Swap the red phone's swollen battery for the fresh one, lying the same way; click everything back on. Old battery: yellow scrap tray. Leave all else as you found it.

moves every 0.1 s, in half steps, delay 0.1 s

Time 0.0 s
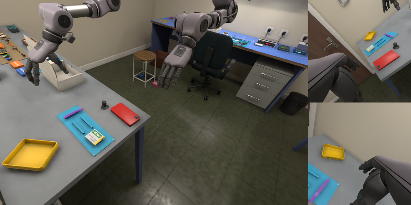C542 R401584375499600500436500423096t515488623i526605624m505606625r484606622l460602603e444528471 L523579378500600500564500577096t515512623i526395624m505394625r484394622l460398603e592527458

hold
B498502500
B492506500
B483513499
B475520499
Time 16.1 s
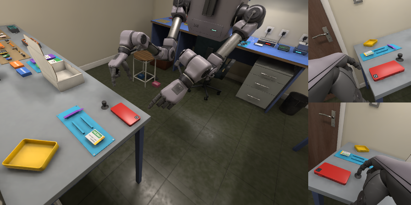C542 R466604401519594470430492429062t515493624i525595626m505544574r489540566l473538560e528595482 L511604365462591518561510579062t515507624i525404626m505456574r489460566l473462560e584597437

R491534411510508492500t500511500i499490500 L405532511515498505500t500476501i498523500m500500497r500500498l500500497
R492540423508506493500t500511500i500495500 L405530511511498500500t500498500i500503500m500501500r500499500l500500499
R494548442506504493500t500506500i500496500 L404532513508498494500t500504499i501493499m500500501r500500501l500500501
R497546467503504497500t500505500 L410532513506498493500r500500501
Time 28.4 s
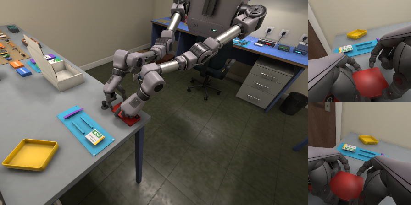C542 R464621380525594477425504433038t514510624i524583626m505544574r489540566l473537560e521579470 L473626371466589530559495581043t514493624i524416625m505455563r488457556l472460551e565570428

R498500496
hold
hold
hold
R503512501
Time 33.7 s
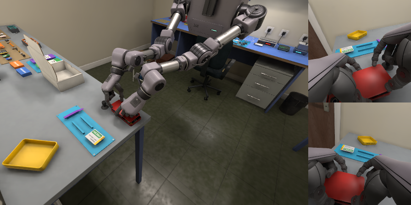C542 R462619381526594478425505434031t511516624i523579626m505545563r488542556l472539551e520578470 L474623370466589530559495581047t516497624i524415625m505455563r488457556l472460551e565571429

R435468563500502500500 L525462470491496493500t500506500i501493500m500501505r500502504l500502504
R432478576500502500500 L529476464490496491500t499507500i501491500m500502507r500501505l501503505
R434490581500504500500 L526486468492496490500t498504500m500502508r500501505l501502506
R435500583500504500500 L516494481t498501500m500500506r500501505l500501505
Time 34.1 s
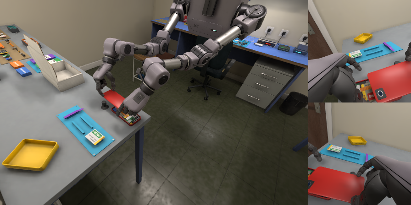C542 R448613395525594477424504435031t511516624i523579626m505545563r488542556l472539551e513581476 L479616364470592523556498583058t516505624i525406625m505457568r488458560l473462555e566573429

R438510581500506500500 Lt499498500m500499504r500501505
R454538562 Lr500501504
R474562537 Ll500500501
R491560515 Lt500499500m500500501r500501501
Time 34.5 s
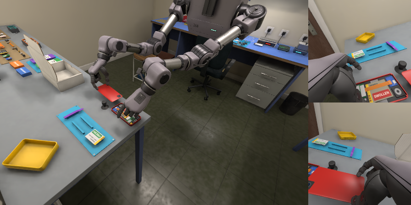C542 R437618410524594476422504437031t511516624i523579626m505545563r488542556l472539551e506587487 L480616362471593522555498583058t515504624i525405625m505456573r489459565l473462559e567573428

R497544503
R498522501
R500508500
hold
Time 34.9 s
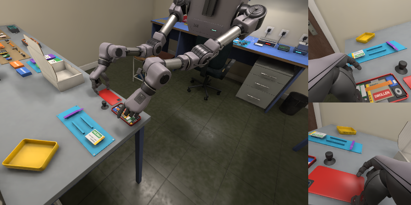C542 R436625411524594476422504437031t511516624i523579626m505545563r488542556l472539551e506589489 L480616362471593522555498583057t515503624i525405625m505456574r489460566l473462559e567572428

hold
hold
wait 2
L499500498
hold
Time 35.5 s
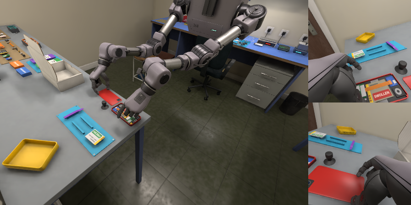C542 R437625411524594476422504438031t512516624i523579626m505545563r488542556l472539551e506589489 L480616362471593522555498583057t515503624i525405625m505456574r489460566l473462559e567572428

L500500500
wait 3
Lt500502501i500497501
Lt500506500i501494500
Lt500508499i501492499
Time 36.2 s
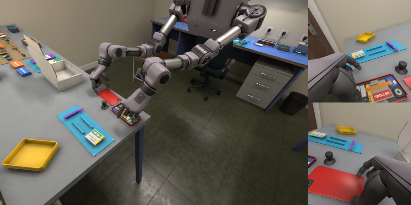C542 R437625411524594476422504438031t512516624i523579626m505545563r488542556l472539551e506589489 L480616362471593522555498583058t515503624i525404625m505456574r489460566l473462559e566572428

Lt500507499
Lt500504499
hold
Li500499500
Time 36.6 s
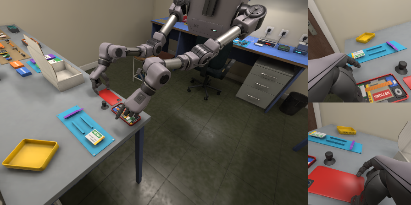C542 R437625411524594476422504438031t512516624i523579626m505545563r488542556l472539551e506589489 L480616362471593522555498583071t515512623i526396625m505456574r489460566l473462559e566572428

hold
hold
Rt506538489i497462487r500501500l500501500 L500502500t500497501i499508501
Rt505522496i498477495m500499505r500499504l500500503 L500504500t500493501i499511501
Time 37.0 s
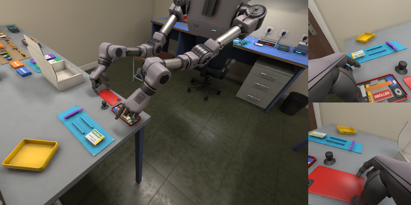C542 R437625411524594476422504438031t512516624i523579626m505545563r488542556l472539551e506589489 L480616362471593522555498583071t515512623i526395625m505456574r489460566l473462559e566572428

Rt504503499i500495499m500498508r500500507l501498506 L500506500t500490501i499513500
R500500500t503496500i500502500m500500507r500500507l501497506 Lt500489501i499511497
R500486500m500500506r500499506l500499506 L502504499t500490498i499510492
R503466497t501496500i500503500m500500504 L502504499t500489493i499510488
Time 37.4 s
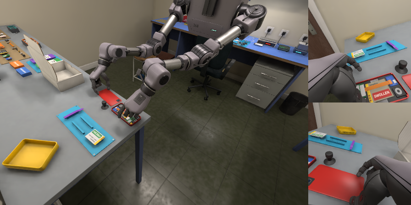C542 R437625411524594476422504437033t515514624i523579625m505544570r488542563l473537557e506589489 L480617362471593522555497583051t515501625i524412624m505456574r489460566l473462559e566572428

R513448484499500498500t501498500i500502500 L500506500t500489488i499509487
R528448469t501500500r500499501 L498506501t500489486i499509492
R548466448498496496500t500501500m500500501 L500508500t500490490i499510496
R565490432497494497500 L502508499t500490495i500504499
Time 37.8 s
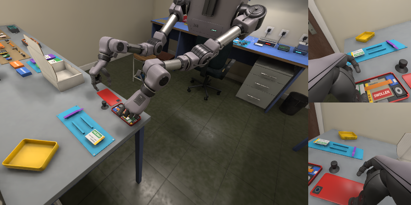C542 R441616406525594476422505437036t515511624i524581626m505543574r489540566l473538560e507587486 L480618362471593522555498583030t515486612i523425610m505456574r489460566l473462559e567572428

R569504426497496497500 L502510499t500491498i500504499
R571506425496496495500i500499500 L500510500t500497499i500502499
R570504424496494495500 L498510501t501492498i499510497m500500498r500500498l500500498
R569506426497494497500 L500510500t500501500i500502500m500501500r500500501l500500501
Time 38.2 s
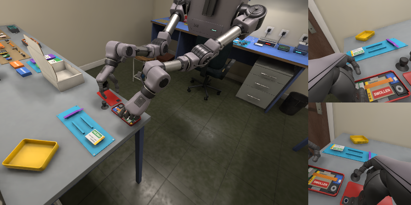C542 R455616390529592474425505434035t515512624i524581626m505543574r489540566l473538560e515584478 L480620362471593522555497583019t515477608i523430609m505456574r489460566l473462559e567572427

R564508430497496497500 L500512500t501500500i500501500m500501500r500500501l500500501
R557512440497496497500 L502514499t500492498i499507498m500500499r500500499l500500499
R539520458 L500514500t500500501i500498501m500499500r500499500l500500499
R521524476 L498514501t499501501r500499500l500499500
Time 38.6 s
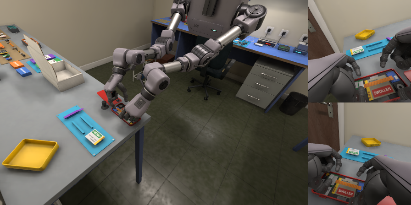C542 R468618376532591474427506431035t515512624i524581626m505543574r489540566l473538560e521578470 L480623362471593522555498583010t516472607i522437607m505457573r489460565l473462559e567572427

R510518492 L499512503r500500501l500500501
L500506500t500502500m500500501
L500504500
hold
